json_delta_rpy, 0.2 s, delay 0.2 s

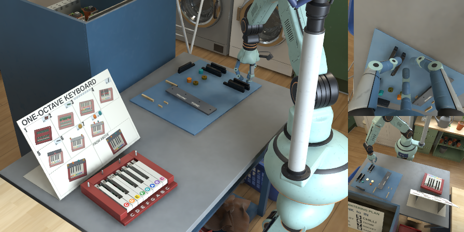R 386 -298 89, -1 -1 -100, 11 99 -1, 22, tips 0 -19 147, 16 9 147, -16 9 147. Base. Camera -389 1298 1140, 48 -65 -59, -80 -60 1

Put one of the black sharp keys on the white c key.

{"arm": {"position": {"x": 10.9, "y": -8.2, "z": -16.2}, "grip": 0.16}}
